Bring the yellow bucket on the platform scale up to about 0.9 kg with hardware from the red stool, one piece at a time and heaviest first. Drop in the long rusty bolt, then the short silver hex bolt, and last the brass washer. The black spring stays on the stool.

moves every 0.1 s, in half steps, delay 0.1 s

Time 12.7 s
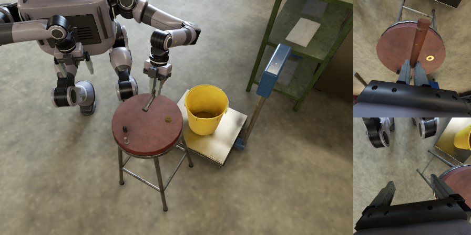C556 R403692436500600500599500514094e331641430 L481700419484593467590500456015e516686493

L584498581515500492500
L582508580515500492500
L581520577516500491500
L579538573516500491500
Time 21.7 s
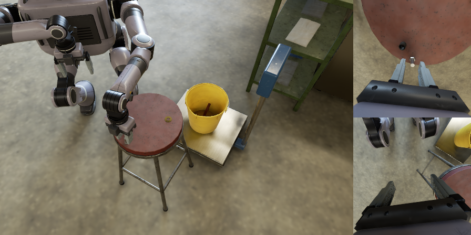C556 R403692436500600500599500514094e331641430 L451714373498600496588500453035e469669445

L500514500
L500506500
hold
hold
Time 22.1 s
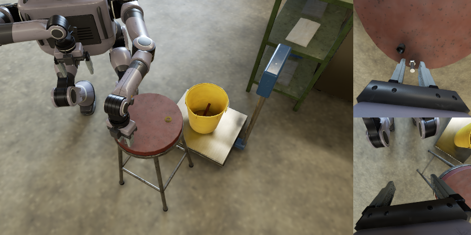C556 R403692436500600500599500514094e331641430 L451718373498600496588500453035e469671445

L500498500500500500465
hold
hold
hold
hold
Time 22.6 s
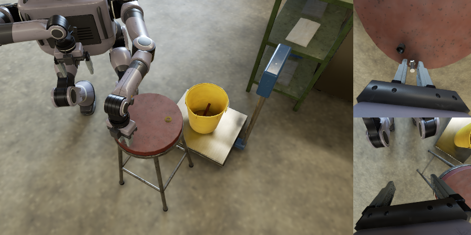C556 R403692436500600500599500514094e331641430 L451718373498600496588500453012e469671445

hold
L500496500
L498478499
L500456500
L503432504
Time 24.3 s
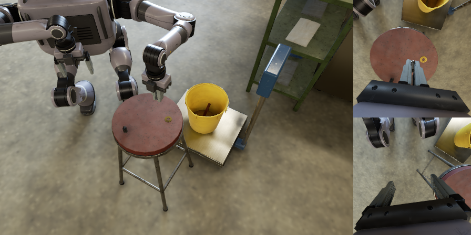C556 R403692436501600500599499514094e331641430 L484699412499600500588501452010e510665477

L566538580504500500500
L565544578504500500500
L563552574505500498500
L559560572
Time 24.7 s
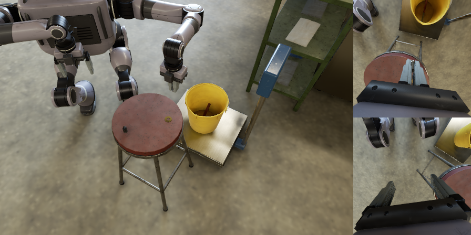C556 R403692436501600500599500514094e331641430 L499707429499600503588502453010e519668496

L556564568503500499500
L556570566503500499500
L553574562505500498500
L550576560
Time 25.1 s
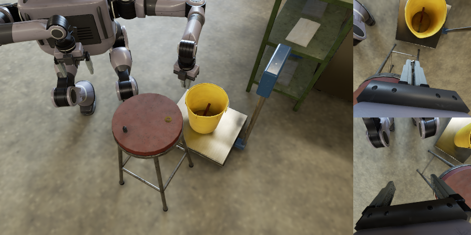C556 R403692436501600500599500514094e331641430 L511721444500600505588503453010e522670513

L550578560503500499500
L550578560503500499500
L550578560503500499500
L550578560504502497500
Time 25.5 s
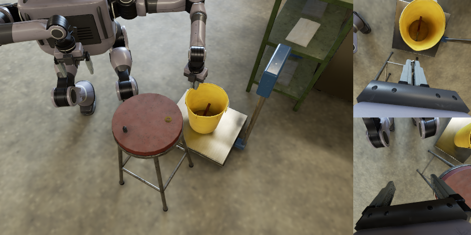C556 R403692436500600500599500514094e331641430 L522739457500600508588504453010e521670524

L550578560
L547580557503500499500
L543584552503500499500
L537590545504500497500
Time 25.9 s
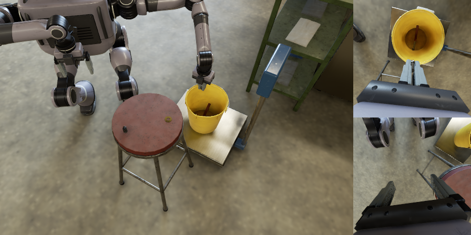C556 R403692436501600500599500514094e331641430 L533756470500600510588504453010e521669528

L533594540
L526600532
L519602524
L512604516
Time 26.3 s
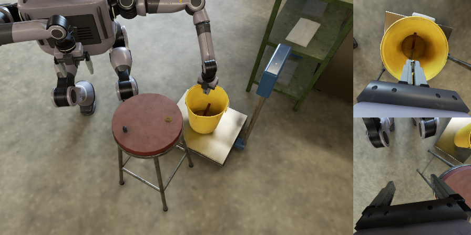C556 R403692436501600500599499514094e331641430 L540777478501599511588504453010e521674522

L507606508e492560434
L503606504
L503600499501502498500
L501584503
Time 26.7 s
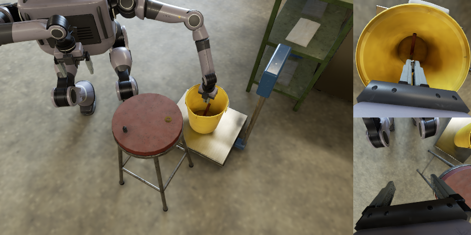C556 R403692436501600500599499514094e331641430 L542800480501599511588504453010e519686509

L500558500500500500530
L503528499
hold
hold
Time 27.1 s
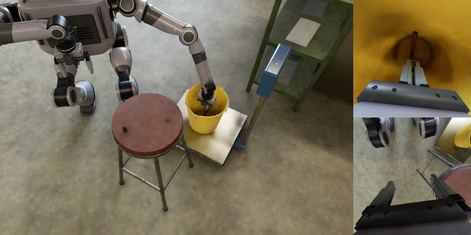C556 R403692436500600500599500514094e331641430 L542814481501599512588505453010e514699503

hold
L500500500
hold
hold
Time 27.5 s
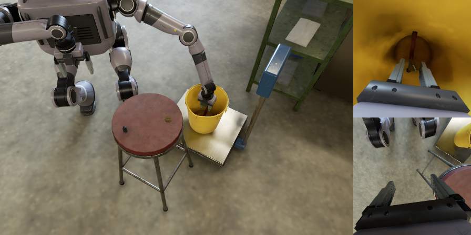C556 R403692436500600500599500514094e331641430 L542814480501599512588505453040e514699503

hold
L498480499
L498456499
L502426501
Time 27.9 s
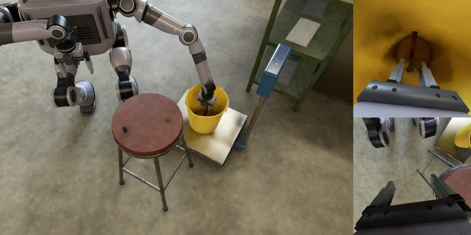C556 R403692436500600500599500514094e331641430 L542813480501599512588505453040e515697504

L500408500
L497398496
L493396492
L490396485
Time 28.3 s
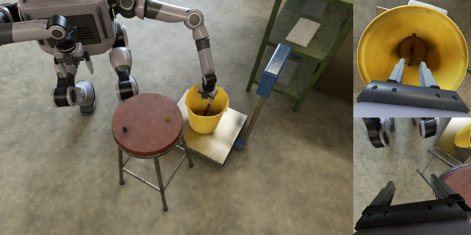C556 R403692436500600500599500514094e331641430 L542794480501599512588504453040e521682513

L486400479
L480404469499500502500
L476406460
L472410451497500501500
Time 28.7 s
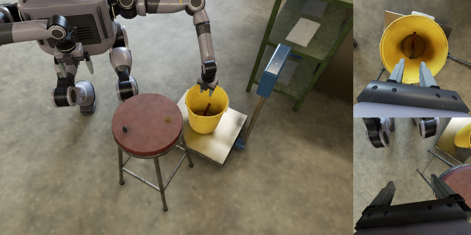C556 R403692436500600500599500514094e331641430 L539772476501599511588504452040e521672524

L467416446
L464420440497500501500
L461424436496500503500
L460424435
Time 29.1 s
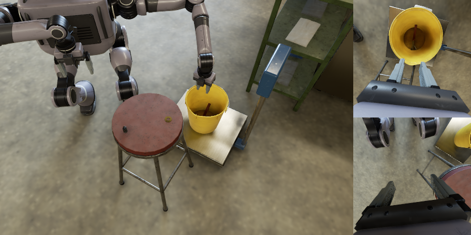C556 R403692436500600500599500514094e331641430 L532753465502600509588503452040e521670526

L460426435499500502509
L460426435497500501500
L460426435
L460426435497500501500e501498446
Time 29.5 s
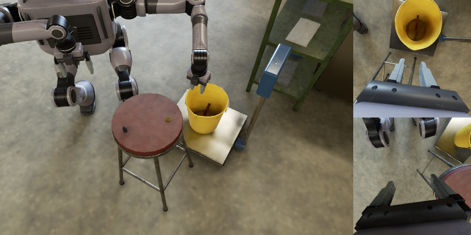C556 R403692436500600500599500514094e331641430 L523736451501600507588503452040e522671519

L459430433496500503500e499494443
L458432430495500502500e496492435
L454438428496502500500
L452442425496502500500
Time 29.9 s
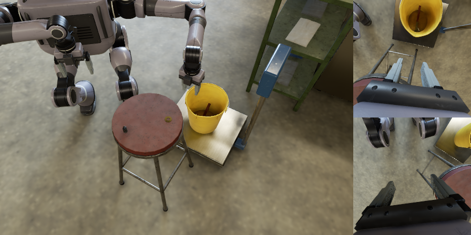C556 R403692436500600500599500514094e331641430 L514720437500600505588502452049e521670506

L452450420
L451458417497500501500
L447466416
L446480415497500501500
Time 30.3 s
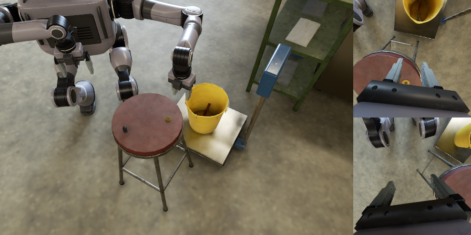C556 R403692436500600500599500514094e331641430 L504709420500600503587501451049e516668488

L447492417496500500500e455486422
L457500432
L472502451
L486506475
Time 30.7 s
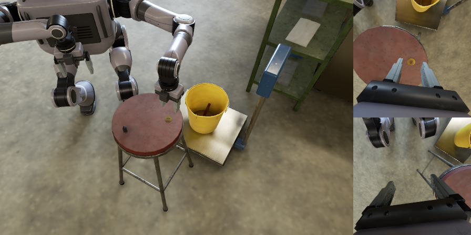C556 R403692436500600500599500514094e331640430 L493706403500600501587500451049e507666472

L495502493
hold
hold
L502522501
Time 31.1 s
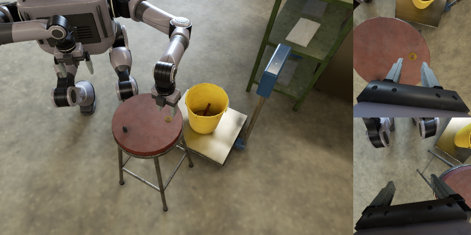C556 R403692436500600500599500514094e331640430 L491706400500600500587500451049e505666469

L502546501
L502560501
L502556501
L499544502
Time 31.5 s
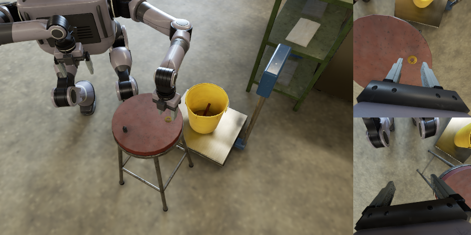C556 R403692436500600500599500514094e331640430 L491715400500600500587500451049e505670470

L499528502
L500514500
hold
hold
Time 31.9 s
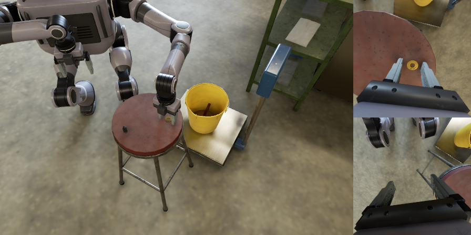C556 R403692436501600500599500514094e331640430 L491721400500600500587500451049e506672470

L500504500500500500476
hold
hold
hold
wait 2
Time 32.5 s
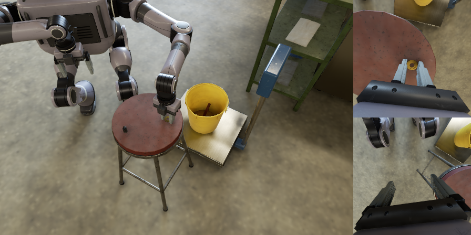C556 R403692436500600500599500514094e331640430 L491721400499600500587501451028e506672470

hold
L502504501501500498496
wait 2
L500480500500500500500
L502454501
L503428504
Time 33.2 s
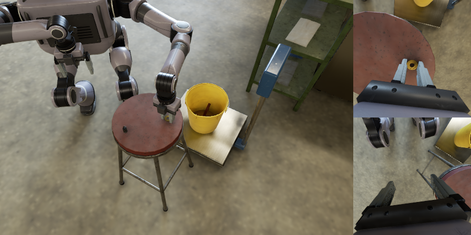C556 R403692436500600500599500514094e331640430 L491718400500600500587500451028e506672470

L509420514
L526432541e523470533
L545454569503500499500e539478559
L554484585504500500500
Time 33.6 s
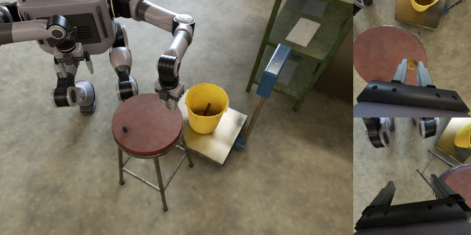C556 R403692436500600500599500514094e331640430 L495703406500600500587500451028e508666473

L556506591504500500500
L556530591504500500500
L553550584
L549564578504500500500
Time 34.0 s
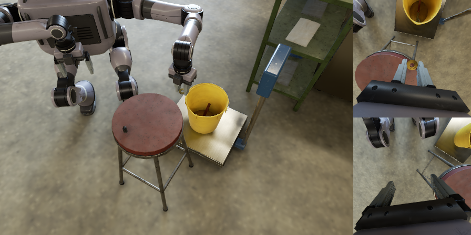C556 R403692436501600500599499514094e331641430 L507706425501600503587501451028e517667491

L547568577504500500500
L545574574505500498500
L544576571e506498566
L543578568503500499500
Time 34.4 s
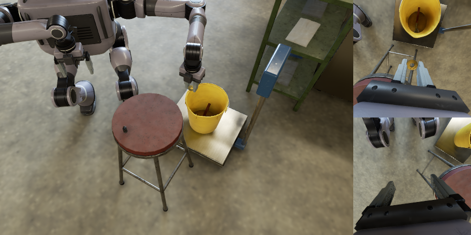C556 R403692436500600500599500514094e331641430 L517722442501600506587502451028e521670509

L541580567503500499500
L540582565504500500500
L542580565504500500500
L542580565503500499500
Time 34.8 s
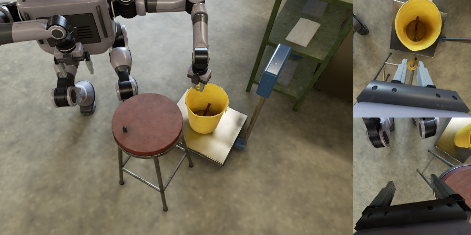C556 R403692436500600500599500514094e331640430 L526739456501600508587504451028e522669521

L540582566504500497500
L540582565
L538586561503502499500
L534590555503502499500
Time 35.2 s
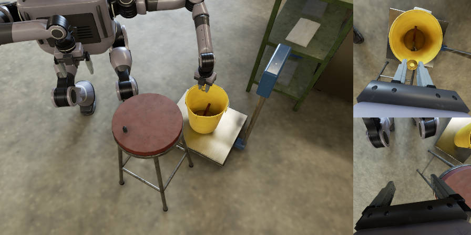C556 R403692436500600500599500514094e331640430 L535758470501599510587504451028e521669526

L528596546503500499500
L521600538503500499500
L518604530
L513608518
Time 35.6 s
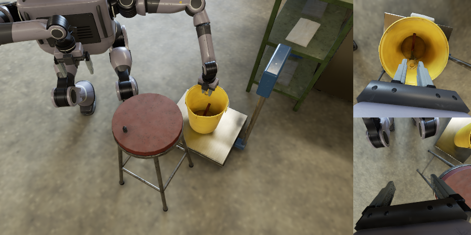C556 R403692436501600500599500514094e331640430 L541779479501599513587505451028e522673521

L508608511e490560438
L502608505
L503602499
L502586501
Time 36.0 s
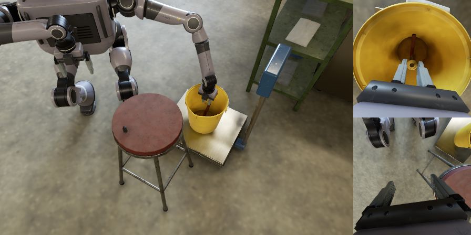C556 R403692436501600500599499514094e331640430 L542803481501599513587505451028e519686509

L500562500499500497519
L500530500
L500508500500500500500
L503500499
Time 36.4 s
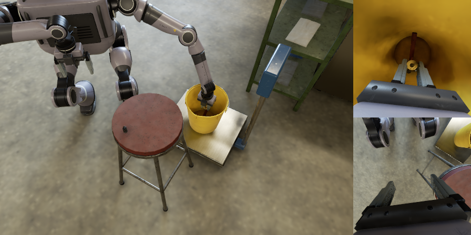C556 R403692436500600500599500514094e331640430 L542814481502599512587504451028e514699503

hold
hold
hold
hold
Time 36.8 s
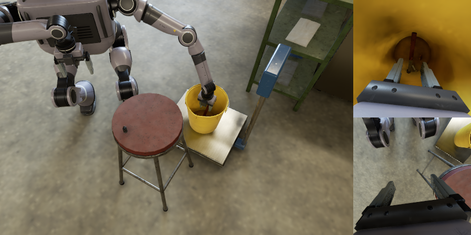C556 R403692436500600500599500514094e331640430 L542814481502599512587505451047e513700503

hold
L500482500500500500540
L500460500500500500540
L500436500500500500540
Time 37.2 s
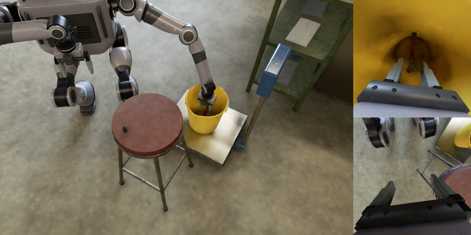C556 R403692436500600500599500514094e331640430 L542812481502599512587505451047e514698503

L498420499500500500540
L500410500500500500523
L498406499
L498406499
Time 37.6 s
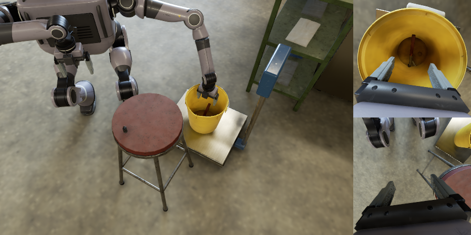C556 R403692436500600500599500514094e331640430 L542794481502599512587504451094e520683511

L500406500
L500408500
L498414499
L498430499
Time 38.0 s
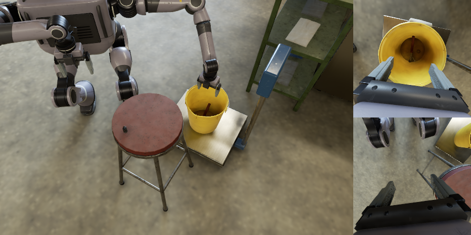C556 R403692436500600500599500514094e331640430 L542773481503599512587504451094e521672523

L501452498
L501476498
L500494500
hold
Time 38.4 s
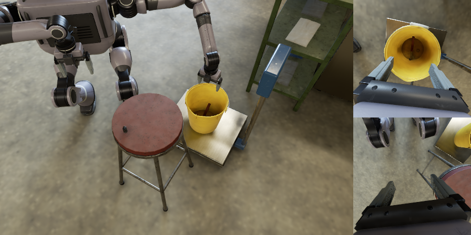C556 R403692436500600500599500514094e331640430 L542764481502599512587504451094e521667529

hold
hold
L500500500500498500500
hold
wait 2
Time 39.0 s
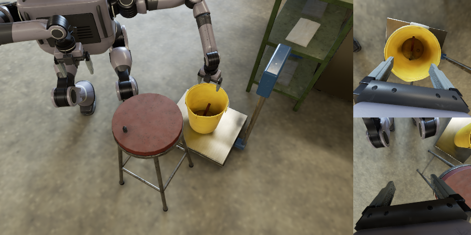C556 R403692436500600500599500514094e331640430 L542765481502599512587504451094e521667529

hold
hold
hold
hold
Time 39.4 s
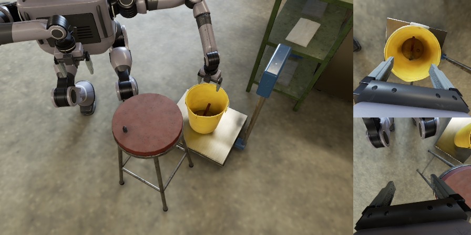C556 R403692436500600500599500514094e331640430 L542765481502599512587504451094e521667529

hold
hold
hold
hold
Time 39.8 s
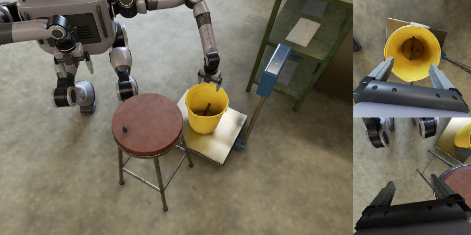C556 R403692436500600500599500514094e331640430 L542765481502599512587504451094e521667529

done
